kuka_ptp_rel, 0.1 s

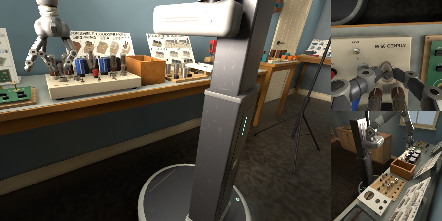R joints -18 47 27 100 -42 47 -21, 501 344 955, 0 0 -100, 35 94 0, 14, tips 0 -19 175, 30 105 171, 0 18 178, -30 105 172. Torso joints 883. Base. Camera -289 625 1086, 57 -71 -41, -77 -64 4

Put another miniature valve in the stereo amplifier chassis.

PTP_REL {A1 0.54, A2 0.56, A3 -0.11, A4 -1.00, A5 -0.04, A6 0.47, A7 -1.15}
GRIP(0.0)
